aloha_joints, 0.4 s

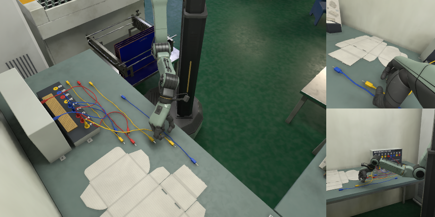R joints -98 18 92 -18 -72 57, 25 645 802, -24 22 -94, 68 74 0, 13, tips 22 34 129, 23 79 130, 8 52 89, -13 48 80. Torso joints 595. Base. Camera 28 1259 1761, 1 -63 -78, -100 -2 0
[-1.709, 0.311, 1.599, -0.316, -1.264, 0.990, 0.11, 0.022, 0.034, 0.129, 0.023, 0.079, 0.130, 0.008, 0.052, 0.089, -0.013, 0.048, 0.080, 0.595, 0.000, 0.000, 0.000]

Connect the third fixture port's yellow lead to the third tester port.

[-1.706, 0.276, 1.530, -0.276, -1.055, 1.120, 0.09, 0.022, 0.036, 0.128, 0.024, 0.075, 0.129, 0.008, 0.053, 0.089, -0.013, 0.048, 0.079, 0.595, 0.000, 0.000, 0.000]
